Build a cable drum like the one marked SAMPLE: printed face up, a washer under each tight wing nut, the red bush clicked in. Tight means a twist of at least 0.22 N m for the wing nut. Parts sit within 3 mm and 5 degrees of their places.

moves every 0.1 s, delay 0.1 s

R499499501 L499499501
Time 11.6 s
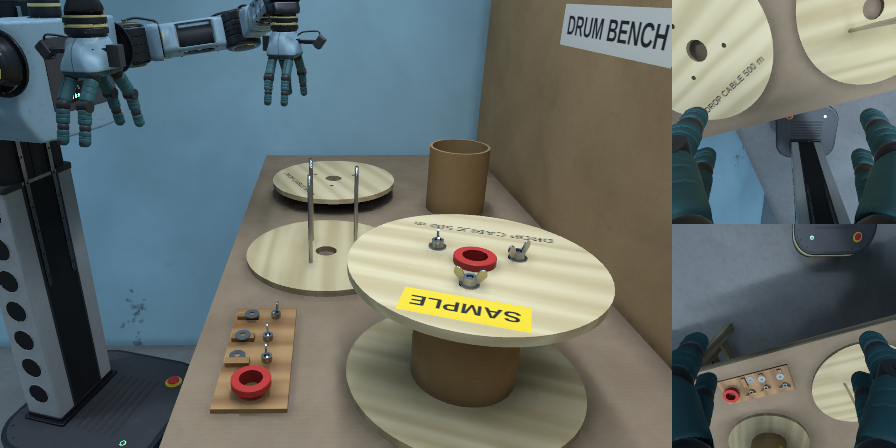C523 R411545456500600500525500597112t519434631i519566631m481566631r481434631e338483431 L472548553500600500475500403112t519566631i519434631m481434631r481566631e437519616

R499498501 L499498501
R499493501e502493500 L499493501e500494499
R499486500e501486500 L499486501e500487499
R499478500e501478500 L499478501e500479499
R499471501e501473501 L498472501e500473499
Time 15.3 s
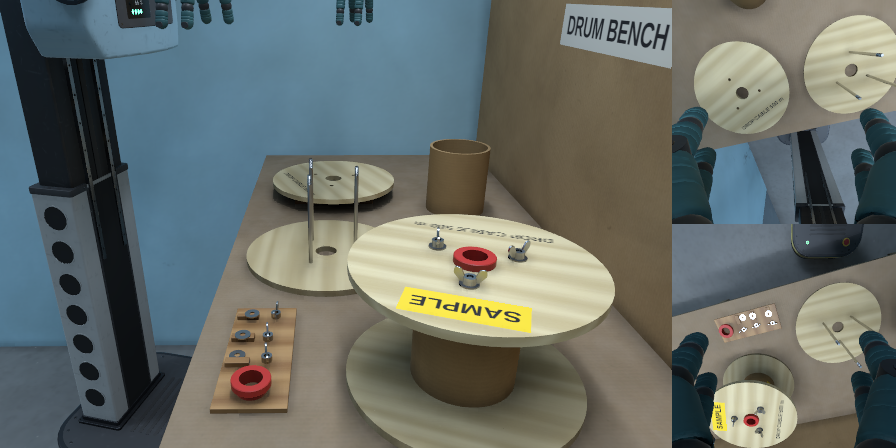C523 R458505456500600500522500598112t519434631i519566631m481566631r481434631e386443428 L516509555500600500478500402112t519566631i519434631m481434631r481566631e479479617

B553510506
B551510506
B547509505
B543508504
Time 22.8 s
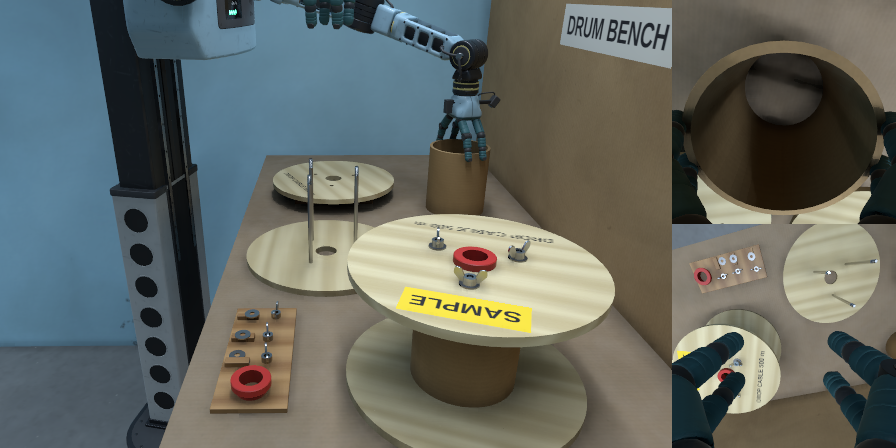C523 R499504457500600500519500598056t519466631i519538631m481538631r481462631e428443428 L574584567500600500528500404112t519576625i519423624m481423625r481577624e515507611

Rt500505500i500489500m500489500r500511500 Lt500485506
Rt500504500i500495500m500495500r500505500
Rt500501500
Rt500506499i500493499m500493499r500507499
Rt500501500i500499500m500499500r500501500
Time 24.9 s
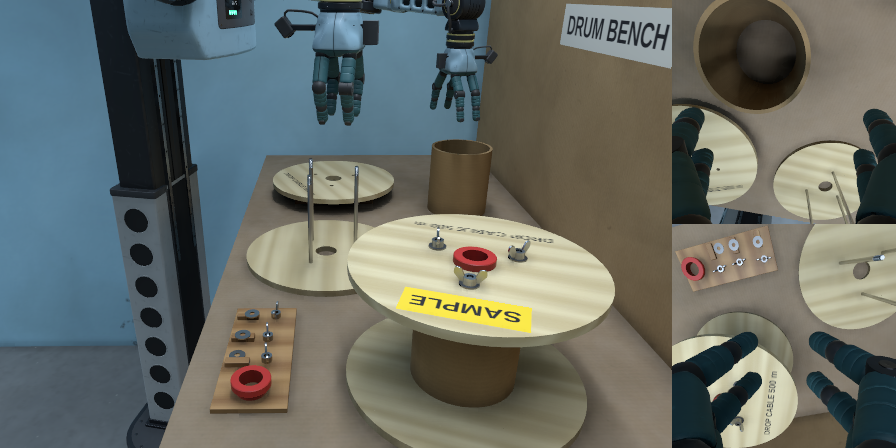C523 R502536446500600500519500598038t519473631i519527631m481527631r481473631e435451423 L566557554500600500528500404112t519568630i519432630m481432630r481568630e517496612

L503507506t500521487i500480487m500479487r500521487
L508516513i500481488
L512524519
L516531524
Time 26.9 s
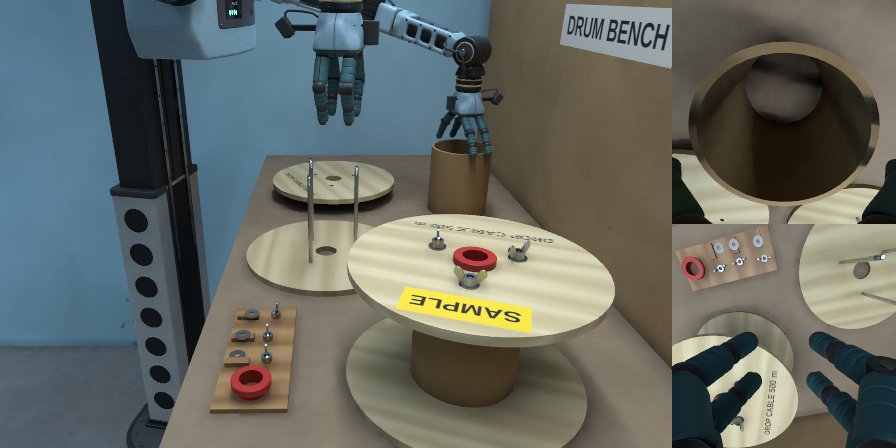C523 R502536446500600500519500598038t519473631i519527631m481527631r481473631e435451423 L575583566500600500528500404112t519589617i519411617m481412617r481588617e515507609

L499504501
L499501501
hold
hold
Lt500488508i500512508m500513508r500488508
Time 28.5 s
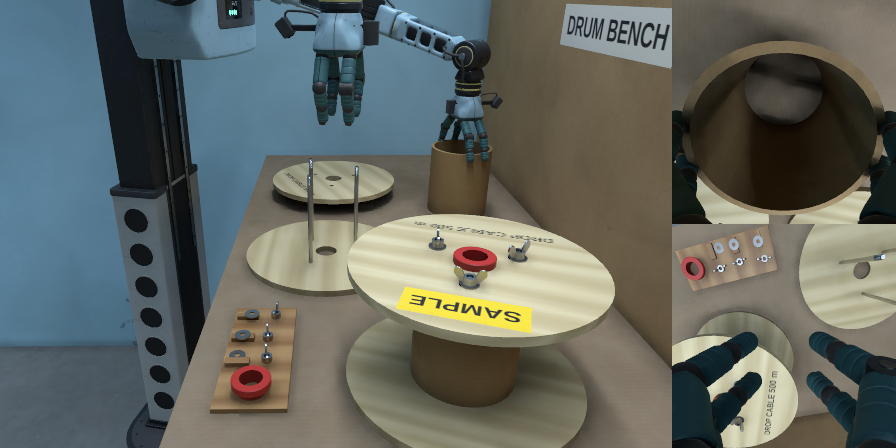C523 R502536446500600500519500598038t519473631i519527631m481527631r481473631e435451423 L575583566500600500528500404112t519576625i519423624m481423624r481577624e515506610

L488454484
L482447475
L478443468
L476443464
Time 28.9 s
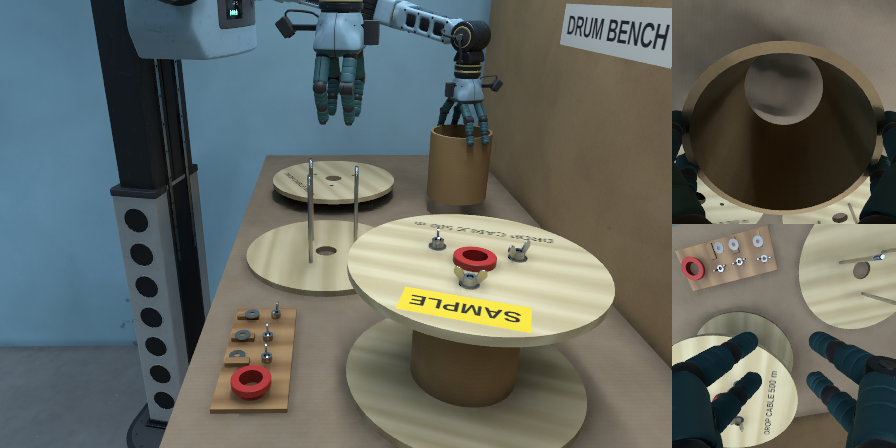C523 R502536446500600500519500598038t519473631i519527631m481527631r481473631e435451423 L572569561500600500528500404112t519576625i519423624m481423624r481577624e516500612

L475443463
L474444462
L473443462
L473444461
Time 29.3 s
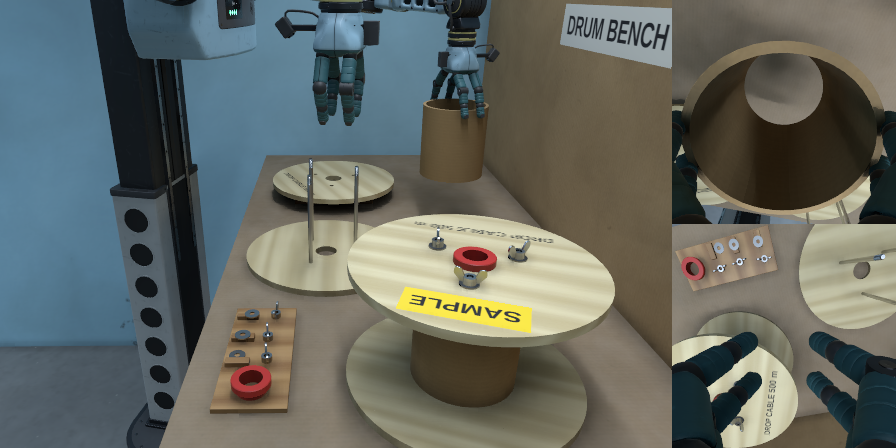C523 R502536446500600500519500598038t519473631i519527631m481527631r481473631e435451423 L564551549501600500528500404112t519576625i519423624m481423624r481577624e518494609

L472446459
L470451455
L467460451
L464471447
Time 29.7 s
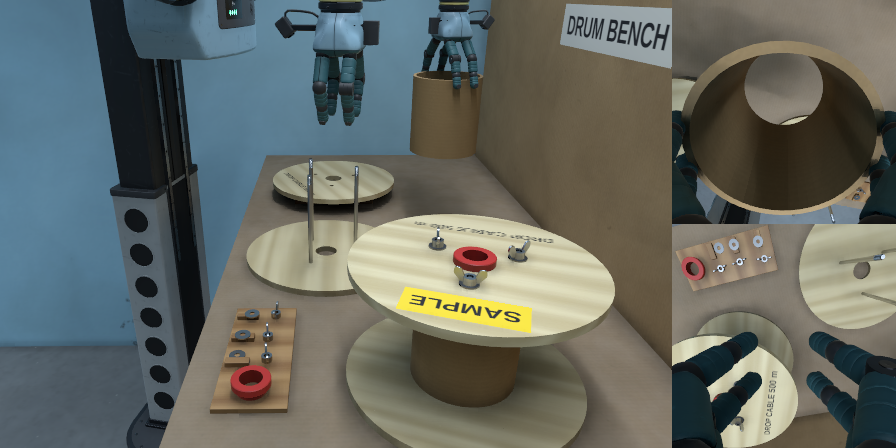C523 R502536446500600500519500598038t519473631i519527631m481527631r481473631e435451423 L556535535500600500528500404112t519576625i519423624m481423624r481577624e519487601

L462482445
L461491443t499483507i500517507m500524509
L461497443
L461500444
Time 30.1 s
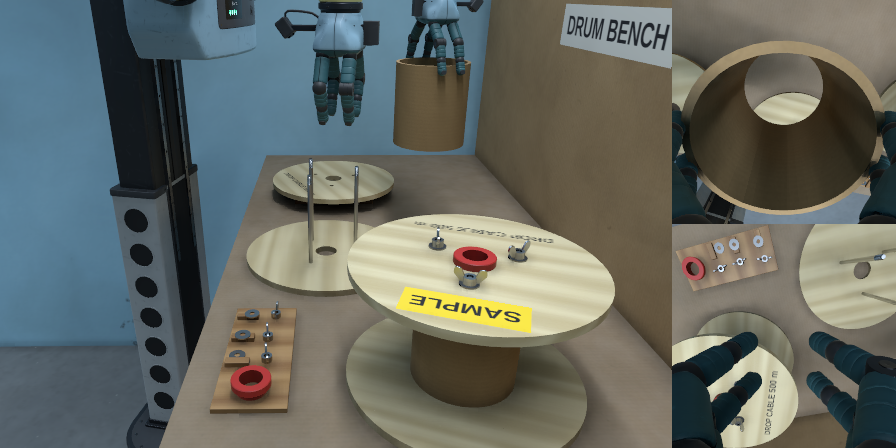C523 R502536446500600500519500598038t519473631i519527631m481527631r481473631e435451423 L544529516500600501528501404112t519576625i519423624m481423624r481577624e518485586

L465500449
L469500457
L476500467
L483499478
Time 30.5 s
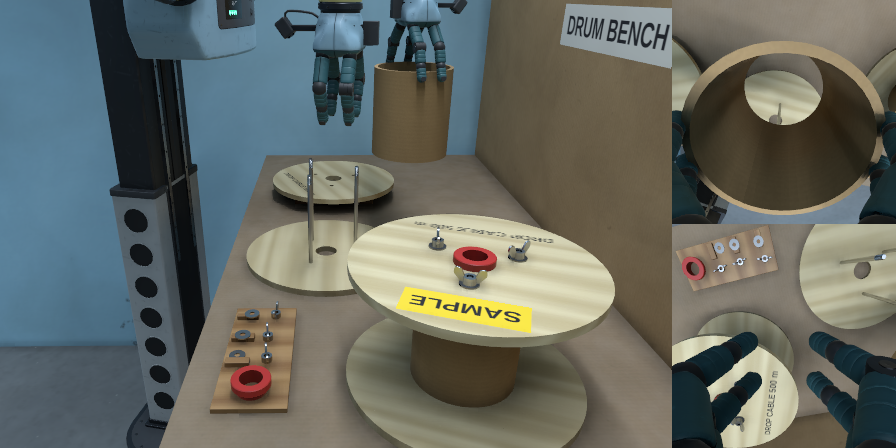C523 R502536446500600500519500598038t519473631i519527631m481527631r481473631e435451423 L533530500500600501528501404112t519576625i519423624m481423624r481577624e515484572

L489499487
hold
hold
Li500518508
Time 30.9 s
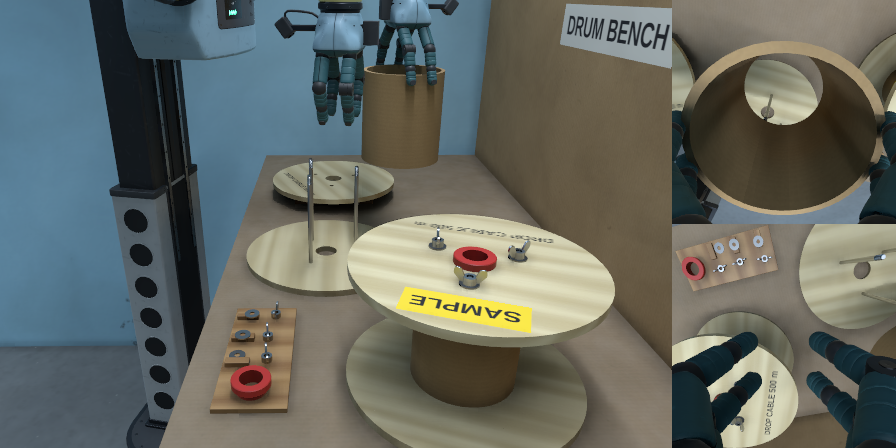C523 R502536446500600500519500598038t519473631i519527631m481527631r481473631e435451423 L530530495500600500528500404112t519576625i519423624m481423624r481577624e513484569

hold
hold
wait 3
L499498503
hold
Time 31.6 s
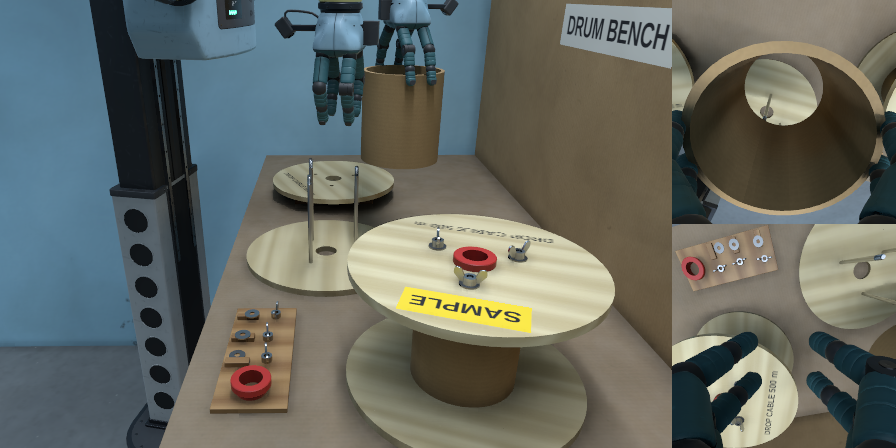C523 R502536446500600500519500598038t519473631i519527631m481527631r481473631e435451423 L530530495500600500528500404112t519576625i519423624m481423624r481577624e513484569

hold
hold
B499500500
B492497503
B479492509
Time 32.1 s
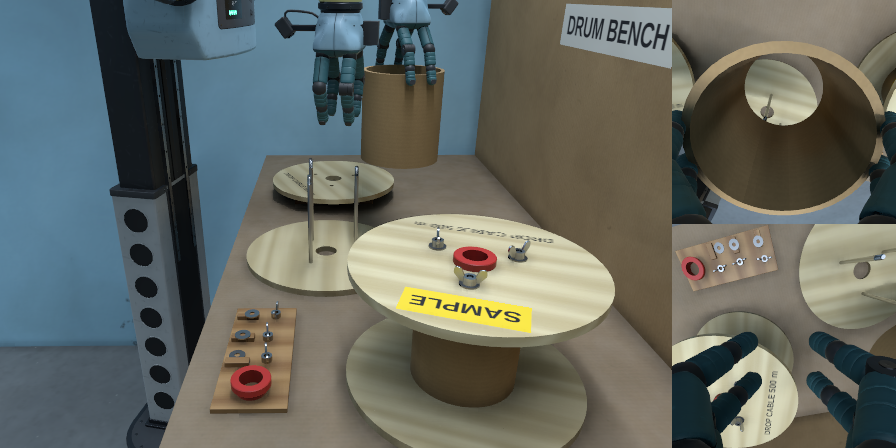C523 R502536446500600500519500598038t519473631i519527631m481527631r481473631e434451422 L530530495500600500528500404112t519576625i519423624m481423624r481577624e512484570

B465486515
B454482519
B448480522
B447480522
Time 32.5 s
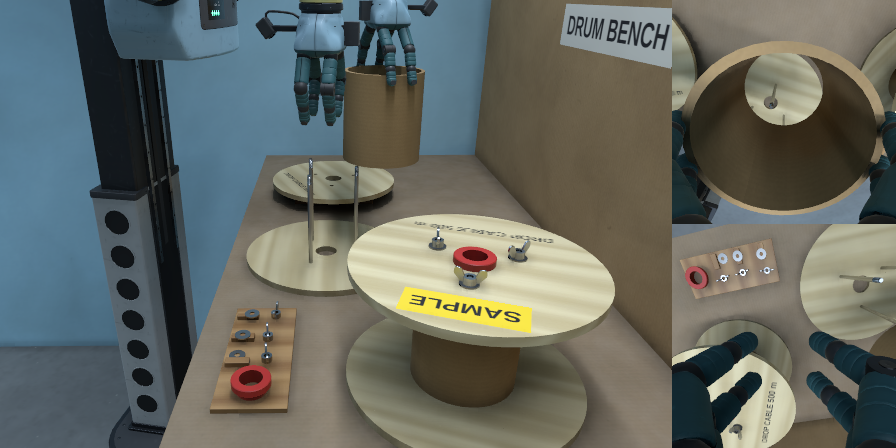C523 R490536447500600500514500599038t519473631i519527631m481527631r481473631e421451419 L515530497500600500532500405112t519576625i519423624m481423624r481577624e492484571

B451481520
B460485517
B473490512
B488495505
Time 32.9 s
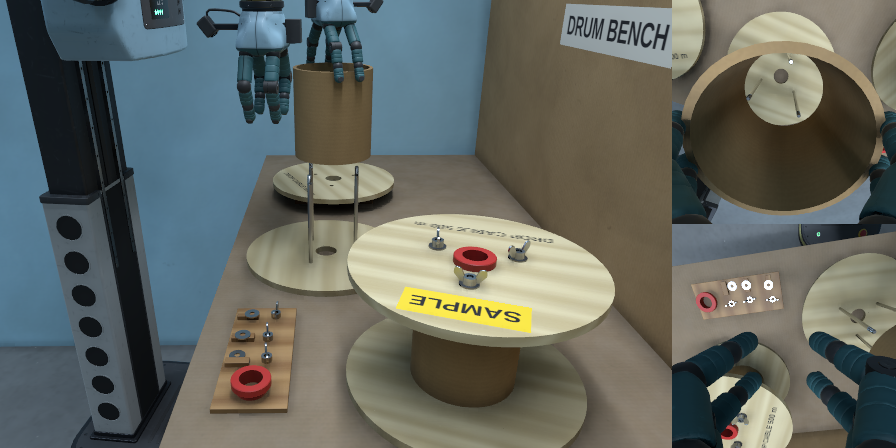C523 R474536447500600500509500600038t519473631i519527631m481527631r481473631e411451417 L496529498500600500538500407112t519576625i519423624m481423624r481577624e472484571

hold
hold
Lt499484507i500519508
hold
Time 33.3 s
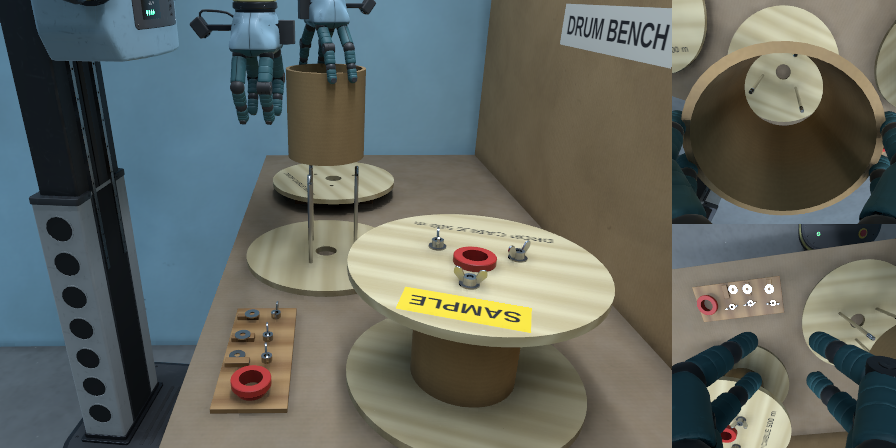C523 R475536447499600500508500600038t519473631i519527631m481527631r481473631e410451416 L497530498500600500538500408112t519576625i519423624m481423624r481577624e472484571

hold
hold
hold
hold
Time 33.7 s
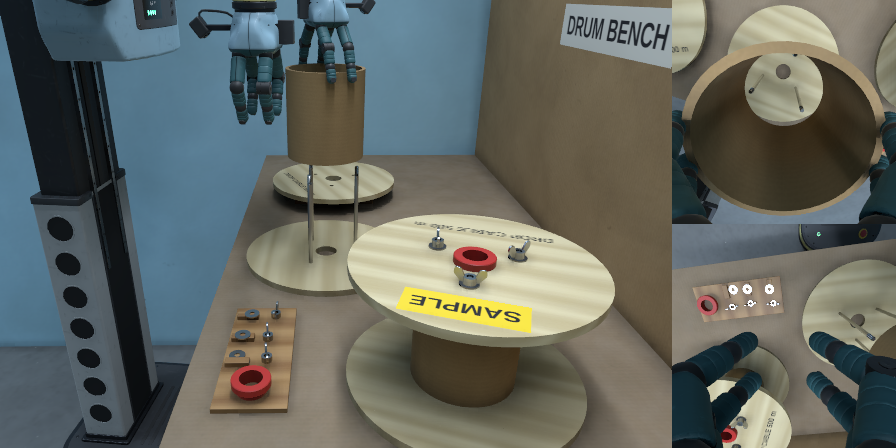C523 R473536447500600500508500600038t519473631i519527631m481527631r481473631e410451416 L495529498500600500538500408112t518576625i519423624m481423624r481577624e471484571

hold
L499500502
L497501502
L497503502
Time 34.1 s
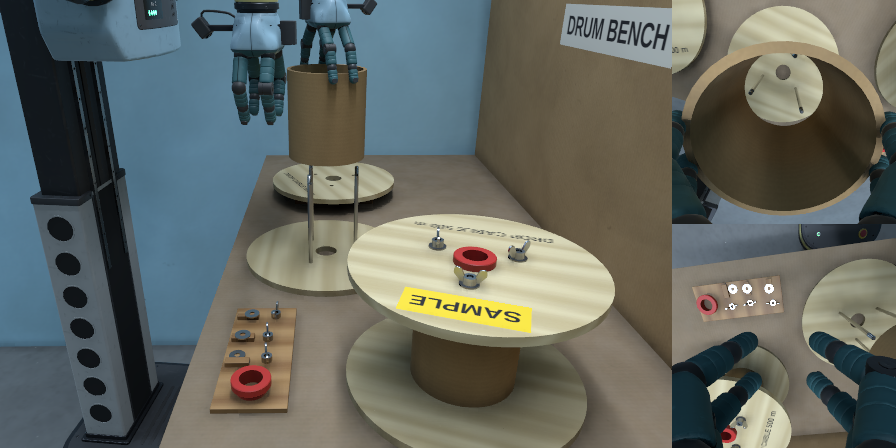C523 R474536447500600500508500600038t519473631i519527631m481527631r481473631e410451416 L496530498500600500538500408112t518576625i519423624m481423624r481577624e472484571

L498505503
L499505503
L499506503
L498505503
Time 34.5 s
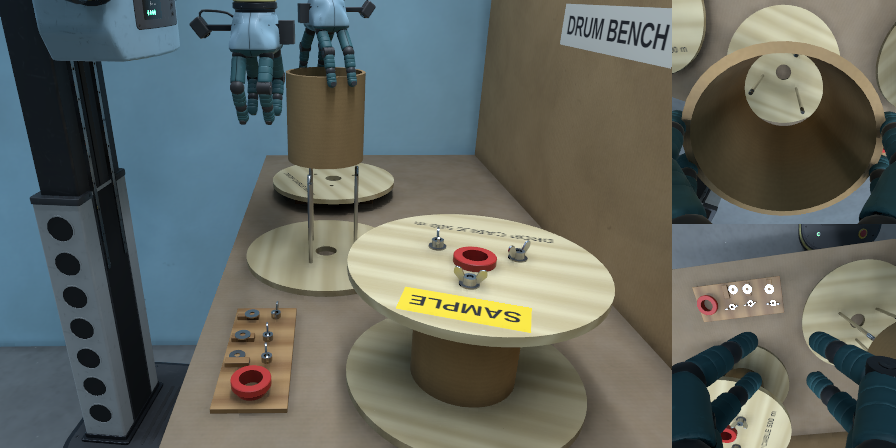C523 R474536447500600500508500600038t519473631i519527631m481527631r481473631e410451416 L496532499500600500538500408112t518576625i519423624m481423624r481577624e472485571

L498505503
L498505502
L498505502
L498505502
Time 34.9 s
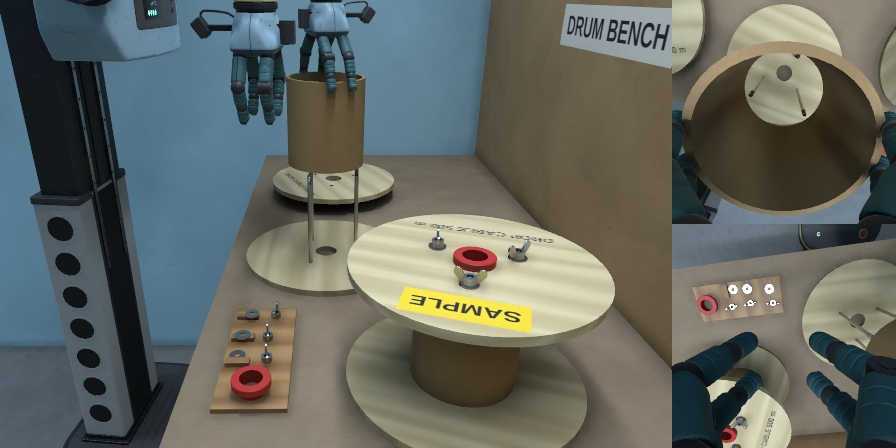C523 R474536447500600500508500600038t519473631i519527631m481527631r481473631e410451416 L496534499500600500538500408112t518576625i519423624m481423624r481577624e472486572

L498505502
L499505501
L499505501
Lt500485507i500520508r500484507
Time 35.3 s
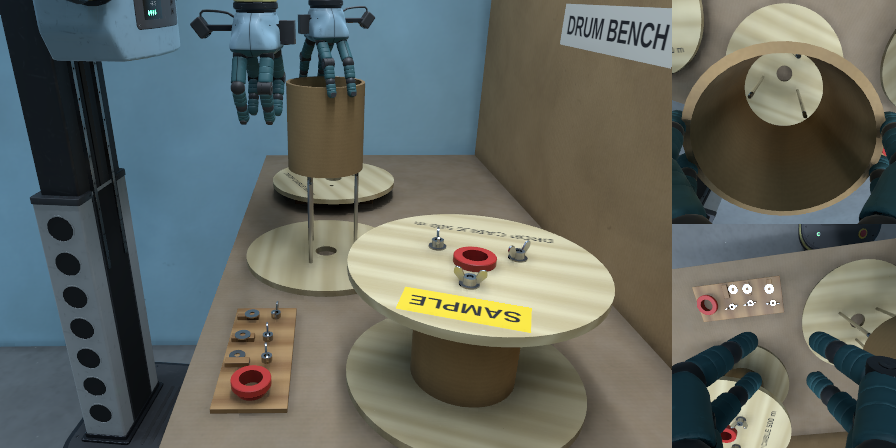C523 R474536447500600500508500600038t519473631i519527631m481527631r481473631e410451416 L496536499500600500538500408112t518576625i519423624m481423624r481577624e472487572

L498501502
hold
hold
hold
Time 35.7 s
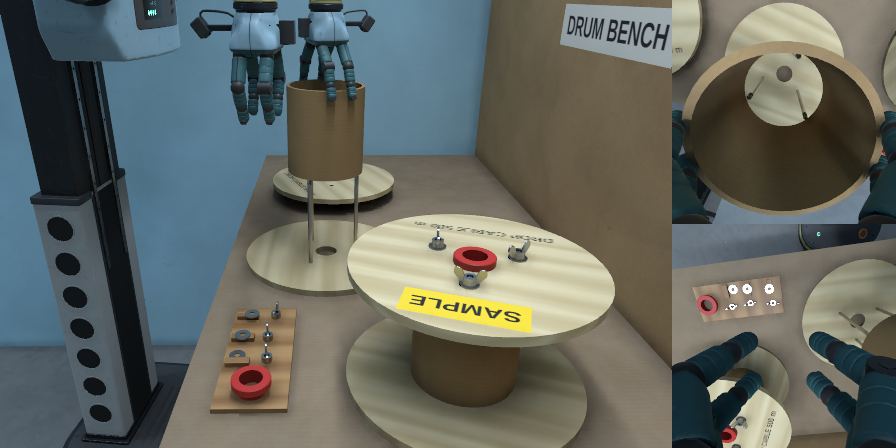C523 R474536447500600500508500600038t519473631i519527631m481527631r481473631e410451416 L496537499500600500538500408112t519577625i519423624m481423624r481577624e472488572

L499504501
L499511501
L498524501
L498536501
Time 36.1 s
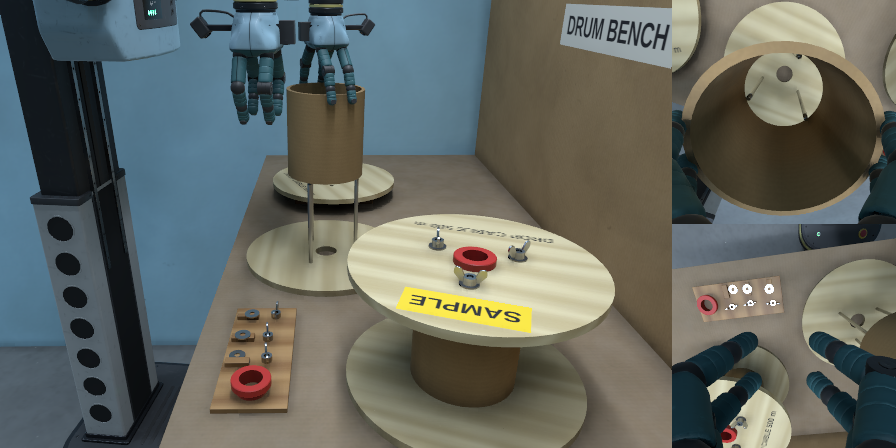C523 R474536447500600500508500600038t519473631i519527631m481527631r481473631e410451416 L496541499500600500538500408112t519577625i519423624m481423624r481577624e472489572

L499548502
L499555502
L499558502
L498557501
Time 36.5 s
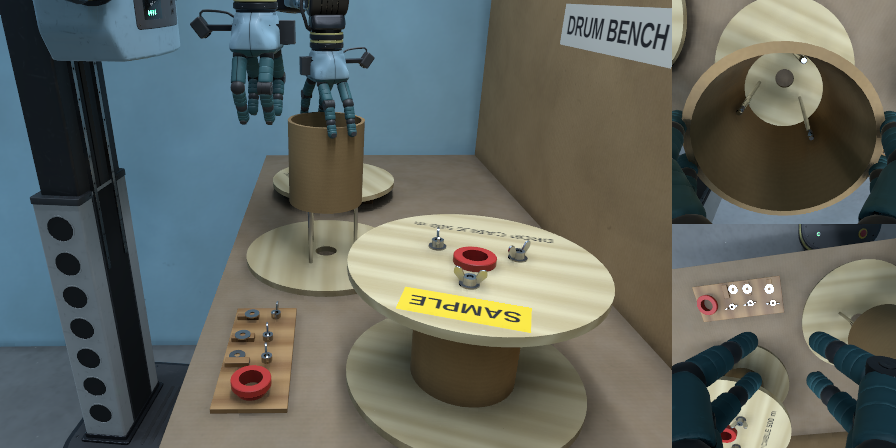C523 R474536447500600500508500600038t519473631i519527631m481527631r481473631e410451416 L496558499500600500538501408112t519577625i519423624m481423624r481577624e471497572

L498551501
L498543501
L498532502
L498523502
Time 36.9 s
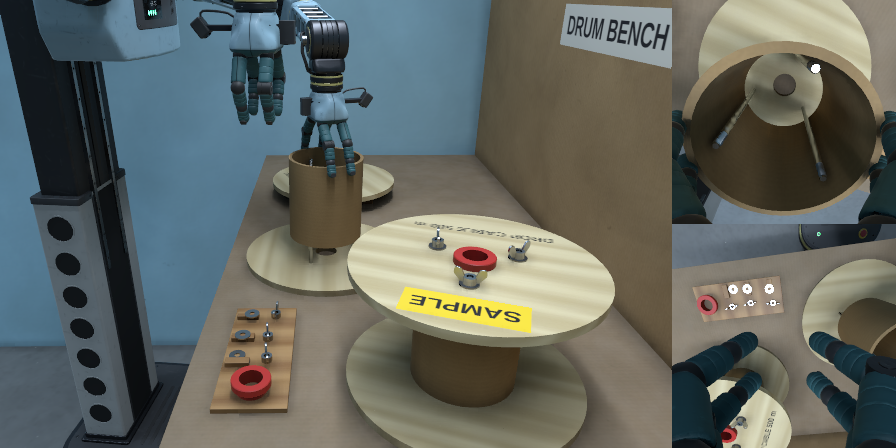C523 R474536447500600500508500600038t519473631i519527631m481527631r481473631e410451416 L496573499499600500538501408112t519577625i519423624m481423624r481577624e469504570

L499516502t499485506
L499513501
L499511501
L499509501
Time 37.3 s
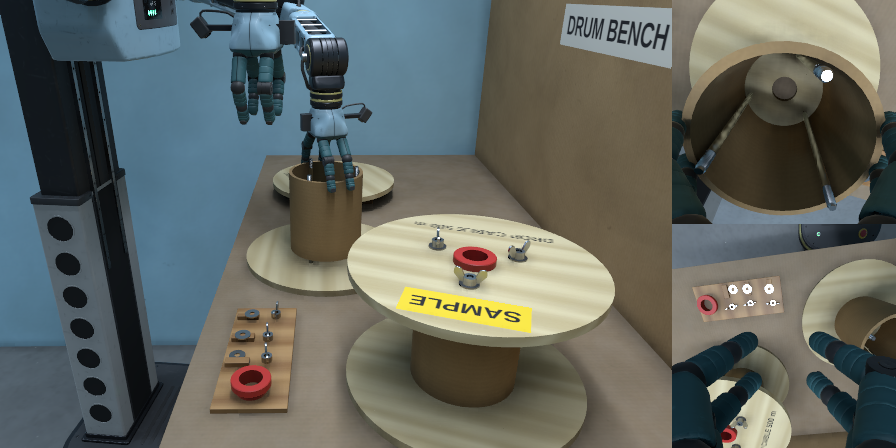C523 R474536447500600500508500600038t519473631i519527631m481527631r481473631e410451416 L496579499500600500538500408112t519576625i519423624m481423624r481577624e468507569

hold
L499502501
hold
hold
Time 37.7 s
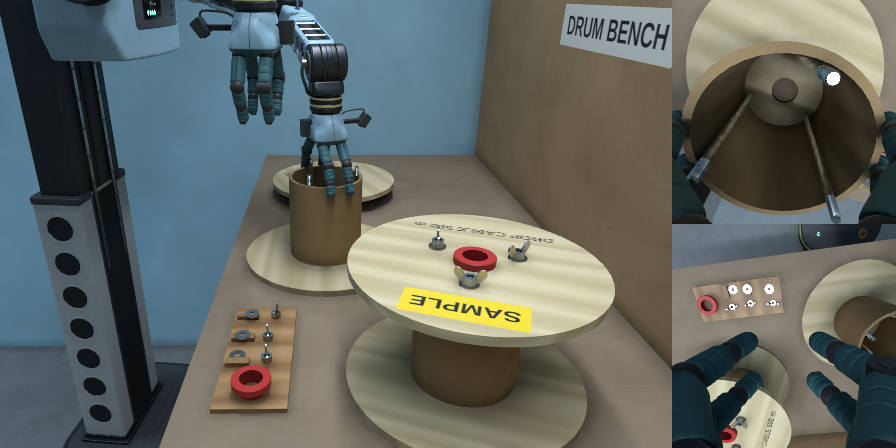C523 R473536447500600500508500600038t519473631i519527631m481527631r481473631e410451416 L495580499500600500538500408112t519576625i519423624m481423624r481577624e467507568

hold
Lt500490504i500515506m500518507r500488505
L499499502t500497502i500505503m500506503r500496502
Lt500501499i500499499m500499499r500501499
L499497502t500503498i500497498m500497498r500503498
L499492501t500504497i500495497m500495497r500505497
L499486501t500507495i500493495m500493495r500508495
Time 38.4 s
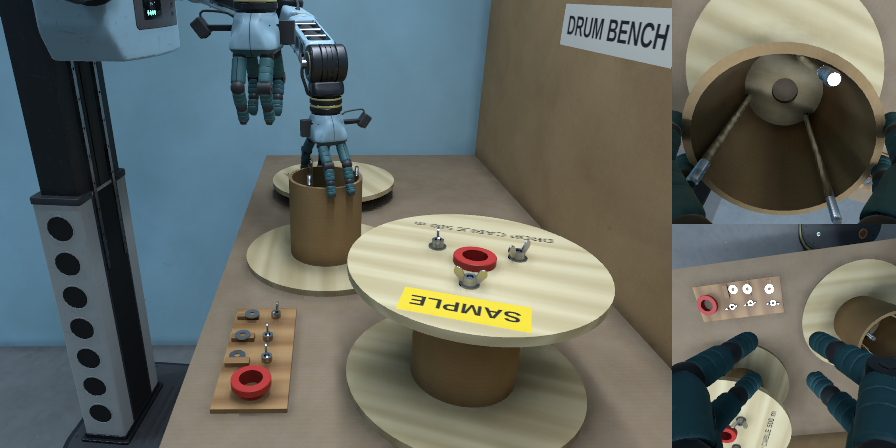C523 R474536447500600500508500600038t519473631i519527631m481527631r481473631e410451416 L496580499500600500538500408112t519579623i519420623m481420623r481579623e468507569

L499474501t500505496i500496497m500496497r500504497
L499463501t500502498i500498499
L499459502
L499461501
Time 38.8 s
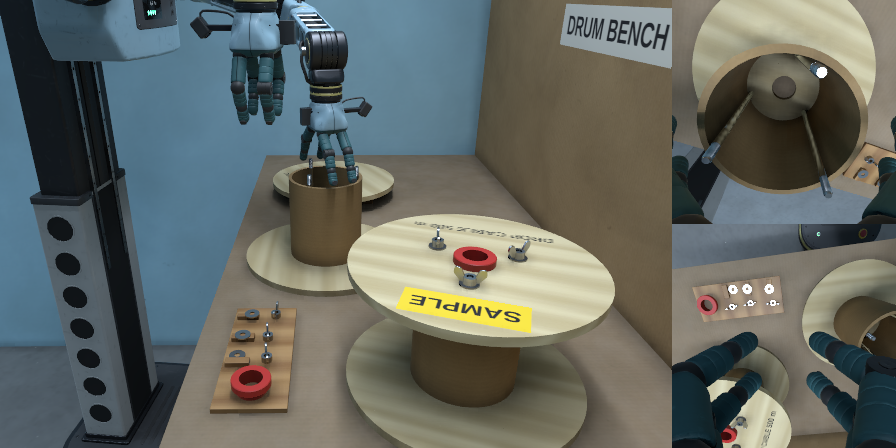C523 R474536447500600500508500600038t519473631i519527631m481527631r481473631e410451416 L496572499500600500538500408112t519583620i519416620m481416620r481583620e470503571

L499469501t500502499
L499478501
L499487501
hold
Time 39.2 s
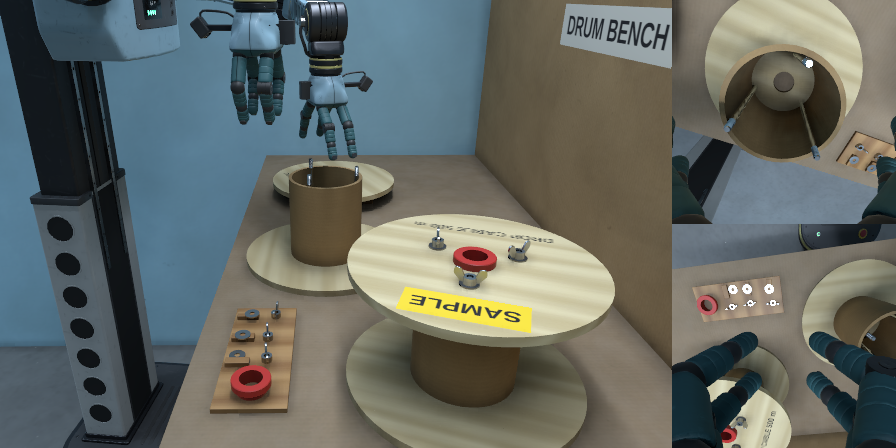C523 R473536447500600500508500600038t519473631i519527631m481527631r481473631e410451416 L496562499500600500538500408112t519584620i519415620m481416620r481582621e471499571

hold
hold
hold
L499500508499500499500t500488508i500511507m500512508r500487508
L498500516498499498500
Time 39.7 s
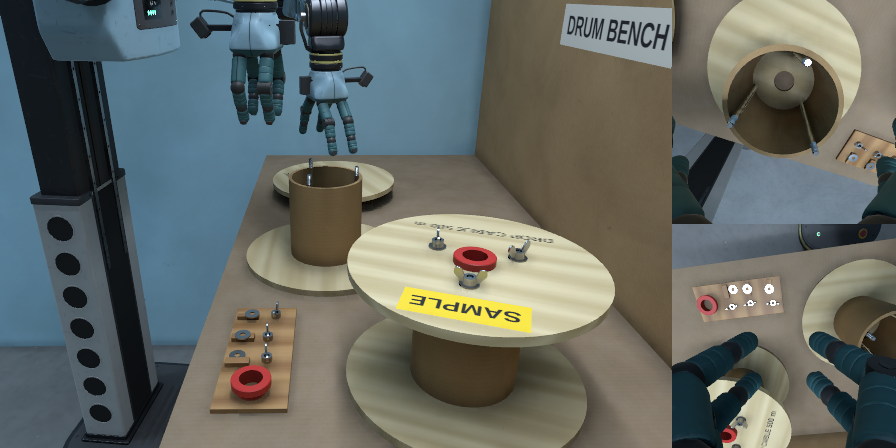C523 R474536447500600500508500600038t519473631i519527631m481527631r481473631e410451416 L496561499500600500538500408112t519584620i519416620m481417620r481582621e471499572

L498499531496498497500t500490506i500510506m500511507r500488508
L498499545495498496500t500486506i500513507m500513506r500489506
L497499558493497495500t500487504i500513505m500512504r500490503
L496500567492497494500i500512504m500511503r500489502
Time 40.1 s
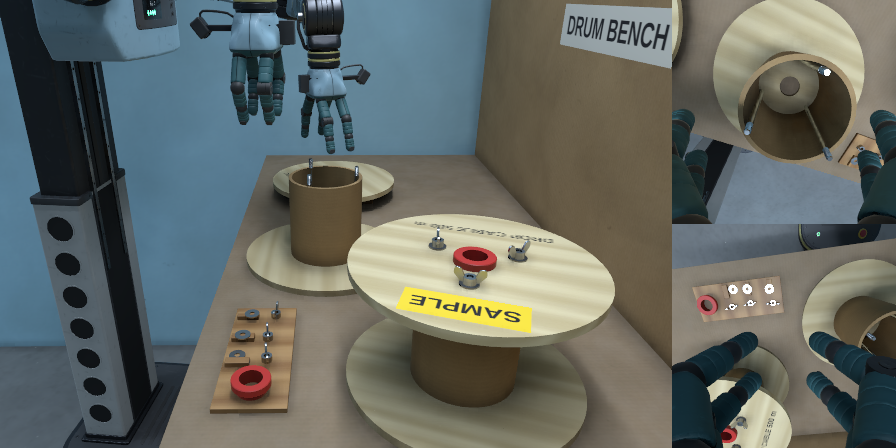C523 R474536447500600500508500600038t519473631i519527631m481527631r481473631e410451416 L495561508504600496540494408112t519567630i519430629m481432629r481567630e474499588

L495500571491496494500t500487500i500510501m500513501r500487500
L494500573491496494500t500488500i500513500m500513500r500488500
L494500573491496494500t500488500i500512500m500512500r500489500
L495501573491497494500t500488500i500512500m500511500r500488500
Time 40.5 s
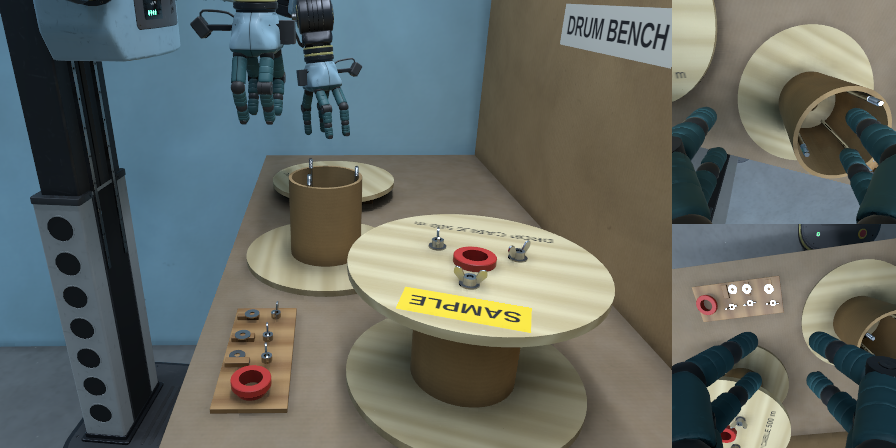C523 R474536447500600500508500600038t519473631i519527631m481527631r481473631e409451416 L494561531512598485542482411090t519551631i519445631m481447631r481553631e469499616

L496503573491497494500t500488500i500512500m500512500r500488500
L496505573491497494500t500488500i500512500m500512500r500488500
L496507573491496494500t500488500i500512500m500511500r500488500
L495508573491496494500t500489500i500512500m500512500r500488500
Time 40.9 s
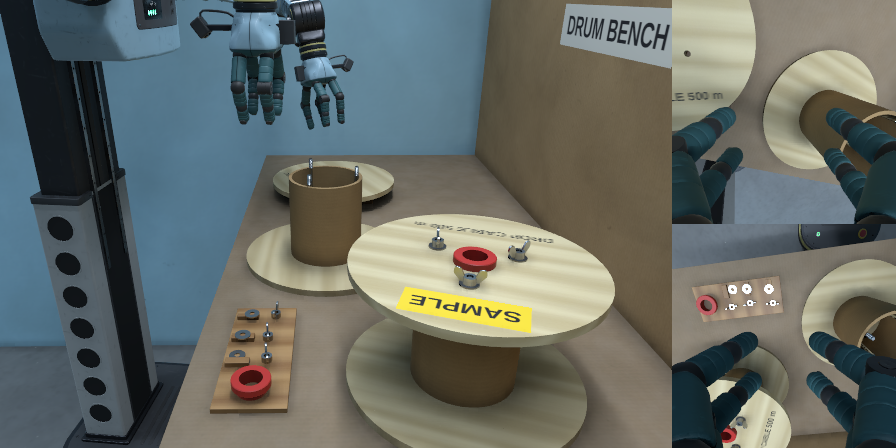C523 R474536447500600500508500600038t519473631i519527631m481527631r481473631e410451416 L494562554520595475544469416061t519536631i519459631m481461631r481539631e452498641

L495510572491496494500t500495500i500512500m500511500r500490500
L495512571490497494500t500497500i500505500m500505500r500495500
L496513571490497494500t500498500i500505500m500504500r500496500
L496515570490497494500t500496499i500504499m500504499r500496499
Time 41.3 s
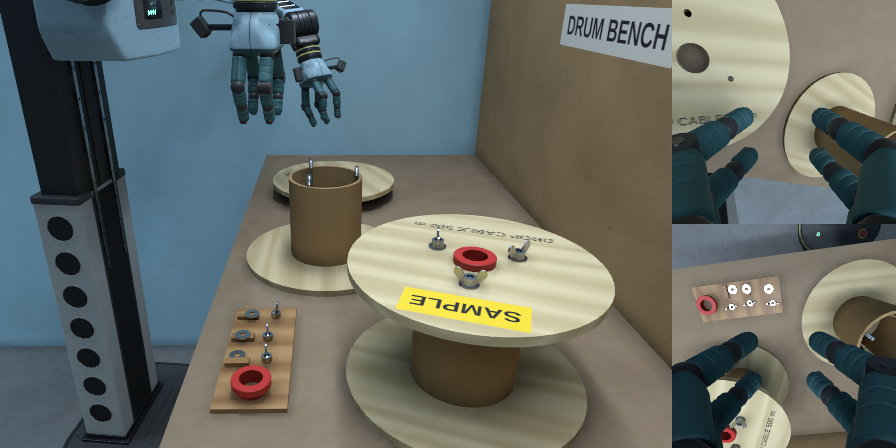C523 R473536447500600500508500600038t519473631i519527631m481527631r481473631e410451416 L492566577527590466544457422043t519528631i519470631m481471631r481529631e430494655

L496516570490497494500t500492498i500511497m500511497r500489497
L496517570490496494500t500501500i500502500m500501500r500499500
L497517570490496494500t500503501i500499501r500502501
L497517571490496494500r500505501
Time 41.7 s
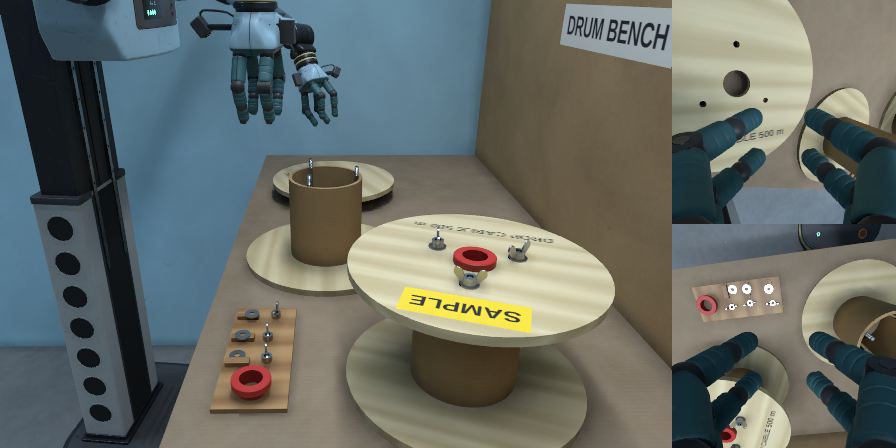C523 R473536447500600500508500600038t519473631i519527631m481527631r481473631e410451416 L491571599534583456544445429033t519525630i519476630m481476630r481523630e414488659

L497517571491497494500
L497518570490497494500
L497522567490497493500
L498527562489497493500
